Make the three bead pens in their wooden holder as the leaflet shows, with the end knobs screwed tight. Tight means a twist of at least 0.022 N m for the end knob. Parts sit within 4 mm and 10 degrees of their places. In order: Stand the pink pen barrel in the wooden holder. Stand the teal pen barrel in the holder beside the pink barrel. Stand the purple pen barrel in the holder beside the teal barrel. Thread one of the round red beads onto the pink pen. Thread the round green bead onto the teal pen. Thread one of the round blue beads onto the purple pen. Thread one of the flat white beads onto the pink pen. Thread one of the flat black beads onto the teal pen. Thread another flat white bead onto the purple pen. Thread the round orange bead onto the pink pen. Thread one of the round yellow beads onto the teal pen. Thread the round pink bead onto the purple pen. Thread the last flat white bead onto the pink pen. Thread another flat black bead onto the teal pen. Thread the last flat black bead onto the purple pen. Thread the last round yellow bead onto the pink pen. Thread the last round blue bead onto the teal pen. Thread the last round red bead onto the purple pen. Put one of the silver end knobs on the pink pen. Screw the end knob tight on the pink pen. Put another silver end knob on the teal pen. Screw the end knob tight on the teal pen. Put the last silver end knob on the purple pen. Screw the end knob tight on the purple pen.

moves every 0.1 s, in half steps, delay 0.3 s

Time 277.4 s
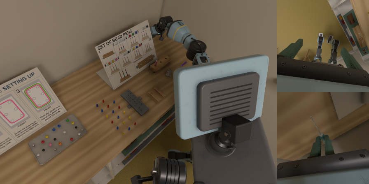C556 R541726522464590526413478456011e600676441 L530678267500600500510500599110e527641193

R528478467469520499500
R526480466468520501500
R525480463468520501500
R524480461468520501500
R522482459469520499500
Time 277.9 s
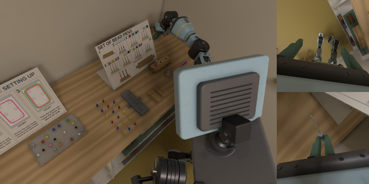C556 R549719513467594506407469483011e603674441 L530678267500600500510500599110e527641193

R520484458471520500500
R519484456470522502500
R518486453468522501500
R514488452468520501500e528510498 Le501500498
R509490453469520499500
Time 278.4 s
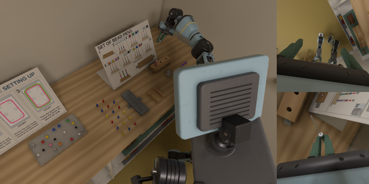C556 R556714501465592484407467514011e610673441 L530678267500600500510500599110e527641193

R506492450468520501500
R506496450468520501500
R506496452468520501500
R504496451470520502500
R502496451470520502500
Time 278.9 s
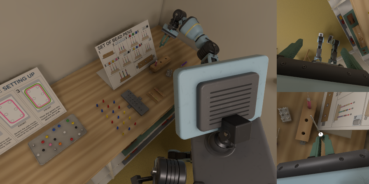C556 R559712489460586467411474538011e618675440 L530678267500600500510500599110e527641193

R500496450468522501500
R501498452469522499500
R501502454471520500500e539516486
R501508461472518502500
R500512471477514502500
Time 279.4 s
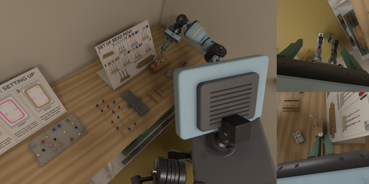C556 R559711475452574453422488561011e629677438 L530678267500600500510500599110e527641193

R500510485487508501500
hold
hold
hold
R501512498
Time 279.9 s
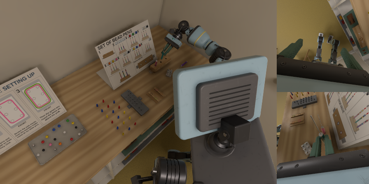C556 R560713467445564447431500572011e637680435 L530678267500600500510500599110e527641193

R501524496
R501530498
R500530500
R500528500
R500526500
R500516500e501510498 Le498500499
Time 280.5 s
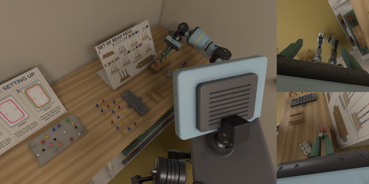C556 R560717467445564447431500572011e637681434 L530678267500600500510500599110e527641193

R501506498500500500500
hold
hold
R500508500
R500516500
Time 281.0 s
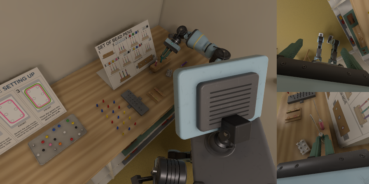C556 R560722467445564447431500572012e637682434 L530678267500600500510500599110e527641193

R501518498
R501516498
R501510498
hold
hold
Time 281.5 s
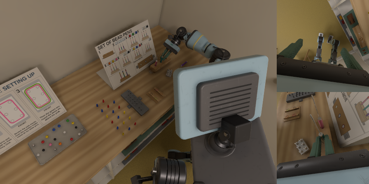C556 R560725467444564447431499572012e637682434 L530678267500600500510500599110e527641193

R501500498500500500517
R501498498
hold
hold
hold
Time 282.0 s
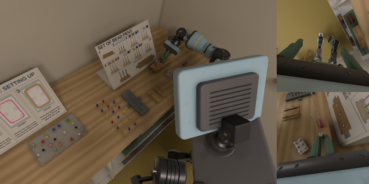C556 R560726467444564447431499572027e637682434 L530678267500600500510500599110e527641193

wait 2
R511486512
R523474521501500498500
R529478521510500488500
R529488515519500478500
R533496509524500474500
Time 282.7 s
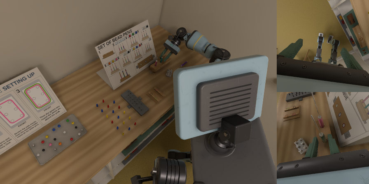C556 R561724468444564447431499572029e637682434 L530678267500600500510500599110e527641193

R536502506524500474503e524488490
R536504504524500474500e524490488
R535506502524500474500e524484488
R535506500524500474500e522484490
R537506500526500474500
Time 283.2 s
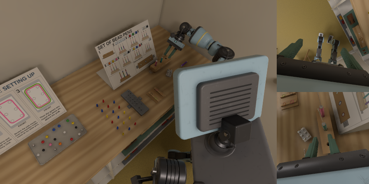C556 R569722471458581459431500572029e641678433 L530678267500600500510500599110e527641193

R537506500526500474500
R535504500524500474500
R535506500524500474500
R536506498524500474500
R536504498524500474500e516482488
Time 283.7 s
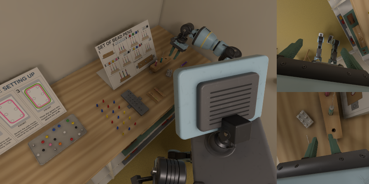C556 R580723472482597484431499572032e649672429 L530678267500600500510500599110e527641193

R536504498524500474503e511484491
R537504500524500474500e511484491
R537504500524500474500e509482492
R535504500524500474500e506480493
R536504498524500474500e504480495
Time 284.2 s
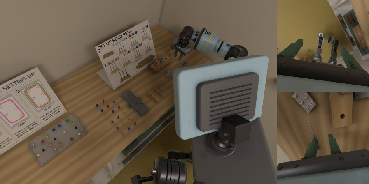C556 R589725471504600505431500572032e652668426 L530678267500600500510500599110e527641193

R536506498524500474500
R534508499524500474500
R527512501522500475500
R518516501519500478500
R508512500512500487500
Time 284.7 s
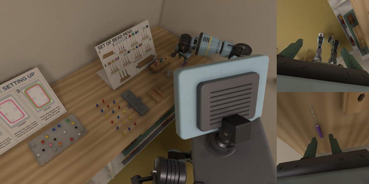C556 R600726471530591530431500572035e653661424 L530678267500600500510500599110e527641193

R502504499
hold
hold
R500516500500502500496
R500532500500502500492
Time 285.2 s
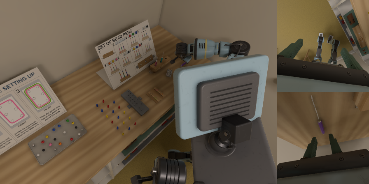C556 R604729471541582540430500572035e651660426 L530678267500600500510500599110e527641193

R499542502
R500544500e491514508
R500536500
R500524500
R500512500
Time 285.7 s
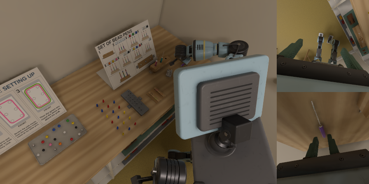C556 R604734471542582540431500573027e649660427 L530678267500600500510500599110e527641193

R500504500
hold
hold
R500502500499500502474
hold
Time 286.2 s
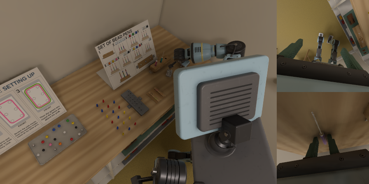C556 R604740471542582540431500573027e648662428 L530678267500600500510500599110e527641193

R500502500500500500500
hold
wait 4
R498484501498500501500
R498466501494500505500
R494464500487500515500
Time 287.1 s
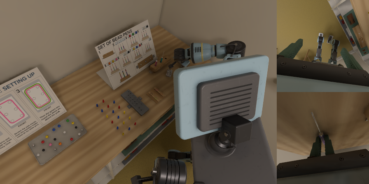C556 R604740471542582539431500573011e648662428 L530678267500600500510500599110e527641193

R486470498479500523500
R479476500475500528500e520512487
R474480503473500528500e517520492
R472482502473500528500
R472482502475500528500
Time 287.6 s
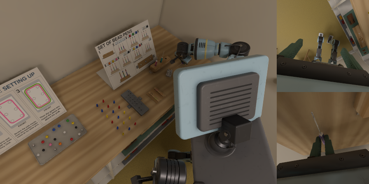C556 R602732471531591529431500573011e653662424 L530678267500600500510500599110e527641193

R470482504475500528500
R470482504473498528500
R470484504474498526500
R470482504476500526500e486524513
R468480503475500528500e487524511
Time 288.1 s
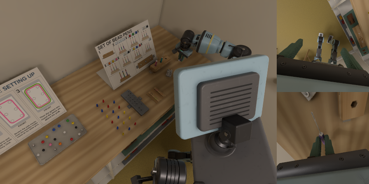C556 R595728472508599508431500573011e654666424 L530678267500600500510500599110e527641193

R468480503473500528500e482522513
R470480504473500528500e479520515
R470480504475500528500e477518516
R472480504476500526500e477518514
R469478506476500526500
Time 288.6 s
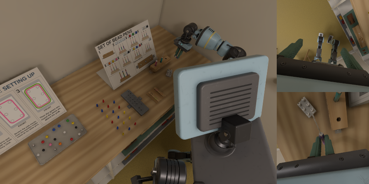C556 R585722473480596480431500572011e649673428 L530678267500600500510500599110e527641193

R469478506473500528500
R469478506473500528500
R469478506475500528500
R469480506476500526500
R474488505476500524500
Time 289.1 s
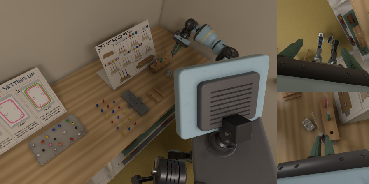C556 R578716474459582460431500572011e643676432 L530678267500600500510500599110e527641193

R478498504479500521500
R487500502488500513500
hold
R500500500
hold
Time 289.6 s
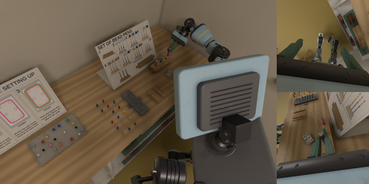C556 R570713476441558444431500572011e633679436 L530678267500600500510500599110e527641193

R500502500
R500512500
R500524500502500501500
R498530501
R500532500e498516499
R500530500e498514499
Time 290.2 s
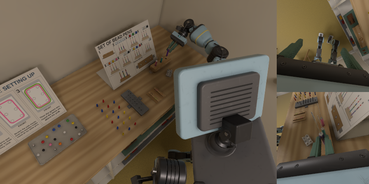C556 R569713476441557443431500572011e633680436 L530678267500600500510500599110e527641193

R500526500
R500514500
hold
hold
R501508498
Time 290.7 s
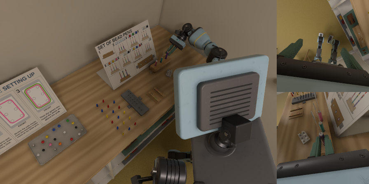C556 R569721476440558444431499572012e633682436 L530678267500600500510500599110e527641193

R501518498
R501520498
R499516498
R499510498
hold
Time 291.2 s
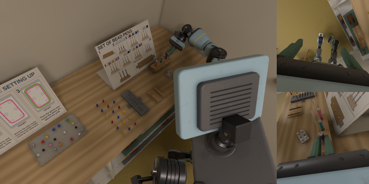C556 R569724476440558444431499572011e632682436 L530678267500600500510500599110e527641193

hold
R501502498500500500517
hold
R498498499
hold
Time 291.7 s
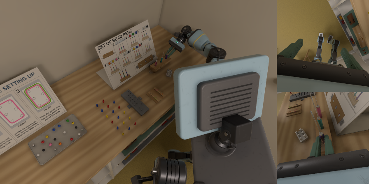C556 R569726476440558444431499572011e632682436 L530678267500600500510500599110e527641193

R500500500
hold
hold
hold
R513486512
R522472519500496500505
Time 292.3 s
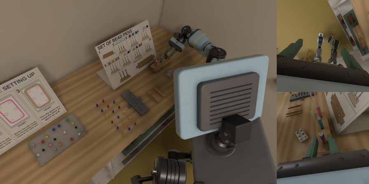C556 R569726476440558444431499572028e632683436 L530678267500600500510500599110e527641193

R505464497508486502500
R476460468515474504506
R457464448518470503500
R445472438518468503505e507498496
R444476434520468504500e505504497
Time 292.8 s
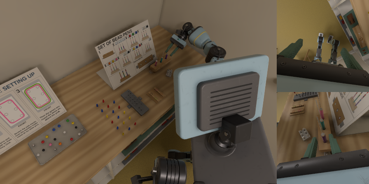C556 R571720476444559442426495567039e631681437 L530678267500600500510500599110e527641193

R443476436519468506505e496502501
R443478436517468505500
R443478436518468503506
R443478436520470504500
R443476438519470506505
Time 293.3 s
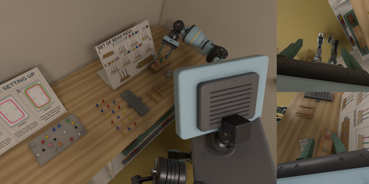C556 R555712457461569439409481537050e631680437 L530678267500600500510500599110e527641193

R442476435517468505500
R441478437518468503505
R443478438520468504500
R443478438520468504505
R441482437518470503500
